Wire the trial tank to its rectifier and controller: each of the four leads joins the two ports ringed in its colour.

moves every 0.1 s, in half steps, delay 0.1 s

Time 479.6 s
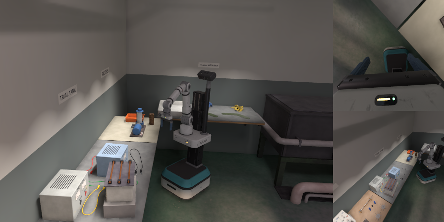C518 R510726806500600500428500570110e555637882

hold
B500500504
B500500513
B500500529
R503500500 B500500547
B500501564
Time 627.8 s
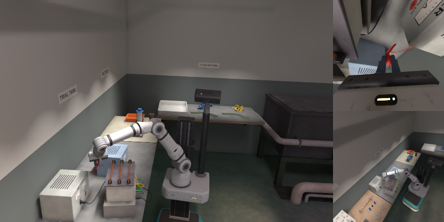C518 R399712609465584543423500437014e496649634

R517490466505420506500
R519494467504422505500
R519498467504428505500
R520502473501438506500
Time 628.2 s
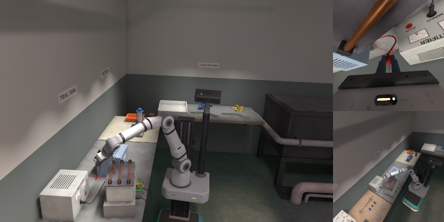C518 R402711603446581523461500408014e510641642

R518506479501450506500
R514506488500464503500
R510504490499478502500
R505502494499488502500
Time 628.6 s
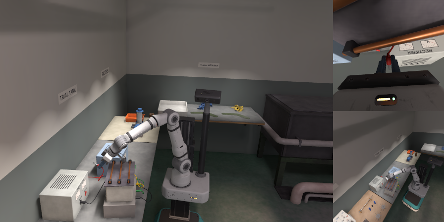C518 R405712599439579505492500400014e516639646

hold
hold
hold
hold
hold
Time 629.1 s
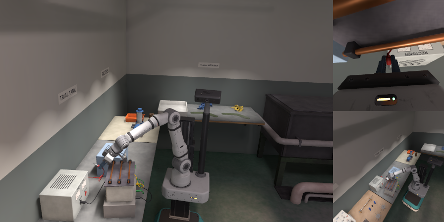C518 R406712598438578503496500400014e516638647

hold
R492512487499500487500
R484524474498500472500
R477538461498500462500
R476540455498498459500
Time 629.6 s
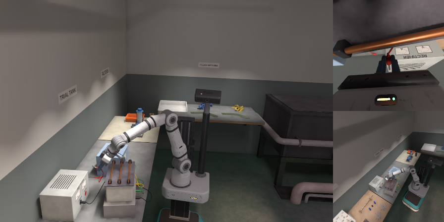C518 R403717593454589502496500400014e508642642

R476540455497498456500
R475542457498498459500
R482544467498500469500
R488544479499500482500
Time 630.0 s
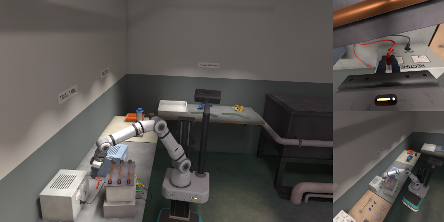C518 R399725585477597501497500400014e491652633

R496540492499500492500
R498538499
R500538500
R500538500
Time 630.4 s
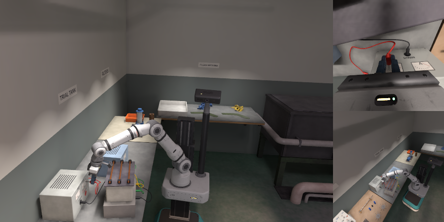C518 R398734584480598501497500400014e488655631

R500540500
R500536500
R500536500
R500538500
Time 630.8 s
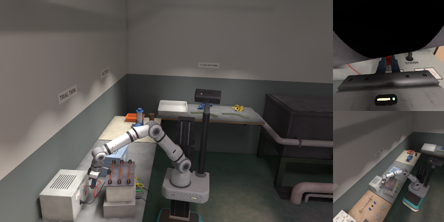C518 R398741584480598501496500400014e486656630

R500538500
R500538500
R500532500
R502528501
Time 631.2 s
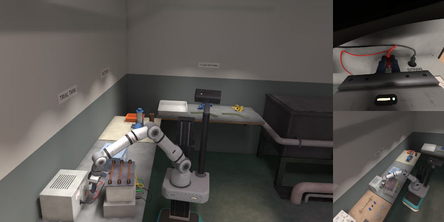C518 R398749584480598501497500400014e484658629

R500522500
R497518500
R493510500
R489504502
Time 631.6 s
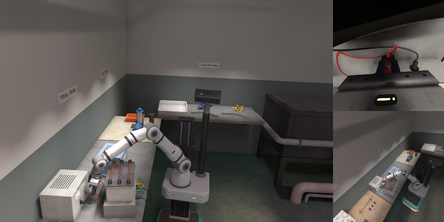C518 R397752584480598501497500400014e483659629

R486500502
R487498501
R491498499
hold
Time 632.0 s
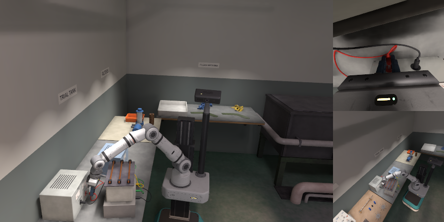C518 R395752585480598501496500400014e482660628

R498498499
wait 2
R491498499
R483498500
R476498500
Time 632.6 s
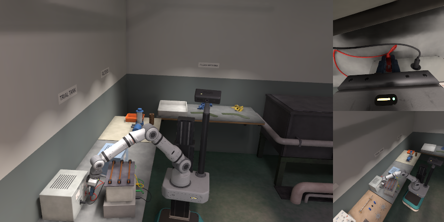C518 R394752585481598501496500400014e480661628

R474498501
R473498500
R470500500
R470500500
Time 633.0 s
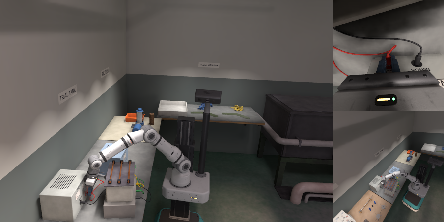C518 R390752585481598501496500400014e478664628

R474500501
R473500500
hold
hold
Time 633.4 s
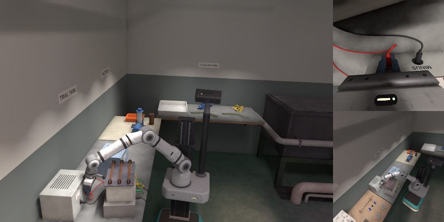C518 R389752585483599501496501400014e476666627

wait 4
R477498501
R474498501
hold
hold
hold
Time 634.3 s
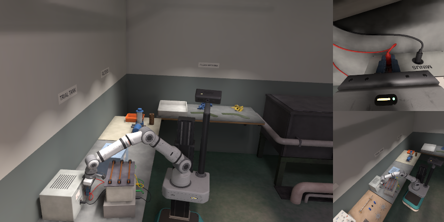C518 R389752585483599501496500400014e476666627

R483498500
R490498500
R498498499
R503498500
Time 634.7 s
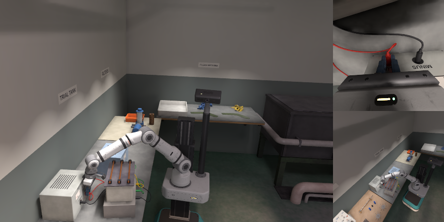C518 R389752585482598501496500400014e477665628

hold
R504498498
hold
hold
R504498498500500500511
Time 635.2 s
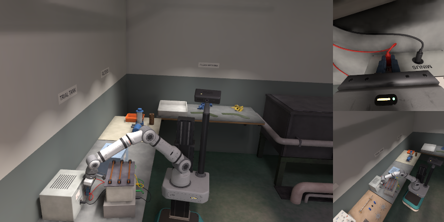C518 R389752585480598501496500400014e477664628

hold
hold
hold
hold
hold
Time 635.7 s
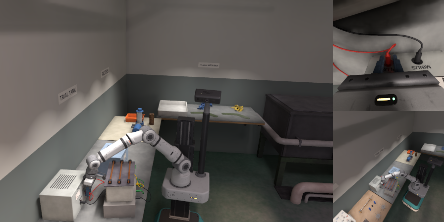C518 R389752585480598501496500400025e477664628

R510480500
R520454503500502500500
R529422518500518497500
R529408541498542489500
R526408563496564485500
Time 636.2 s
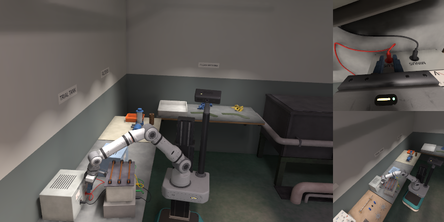C518 R393742587482598502488500401025e483658631

R520420574495576486503
R518446577494582488500
R515470575494582488500
R499494569493582490500
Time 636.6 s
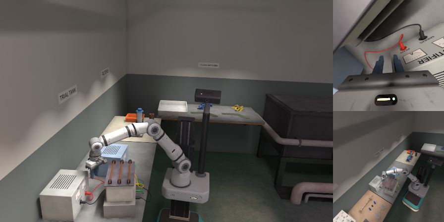C518 R398727603494600504434499425028e485654638

R479510559491582491500
R459522549490584493500
R448528544489584495500
R442528539490582497503
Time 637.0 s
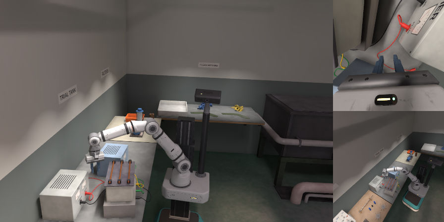C518 R391730614500600498403500474028e478658643

R437530539488582499500
R436532537489584502500
R435532539488584503500
R436530537489582505500
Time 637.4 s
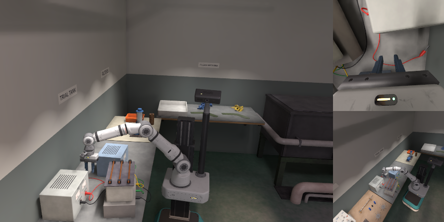C518 R380736621498600492403500525031e470664647

R435530539490582507500
R434532536491584509500
R436530537491584509500
R436532537493580510500
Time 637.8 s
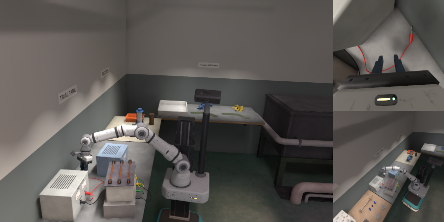C518 R366742628488599489433500574031e464670650

R439530537495576511500
R449524530497566510500
R458520524499554509500
R470516518498538506500
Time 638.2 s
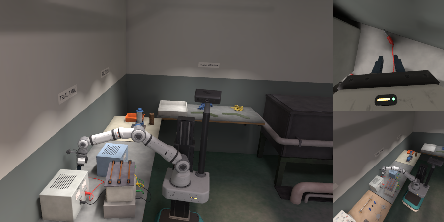C518 R355748635477597495476500597031e459676651

R481510513499524504500
R491504506500512503500
hold
hold
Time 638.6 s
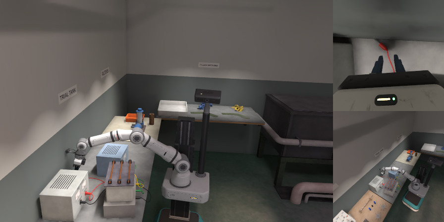C518 R351750637474596498492500600031e458678651

hold
hold
R501516498500486500492
R502536497500474500490
R501552498500474500500
